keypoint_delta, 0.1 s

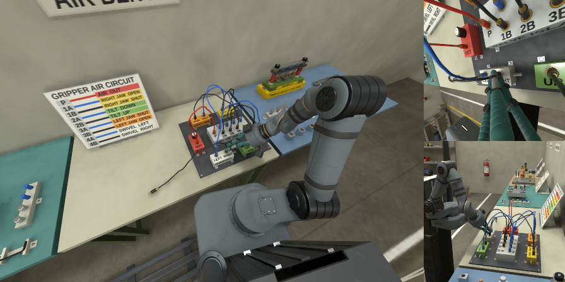R 88 621 391, -66 75 7, 50 36 79, 12. Base. Head -13 55. Camera 715, 0 82 57, 100 0 0

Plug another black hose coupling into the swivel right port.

R498511500508506509496497491 B500500500
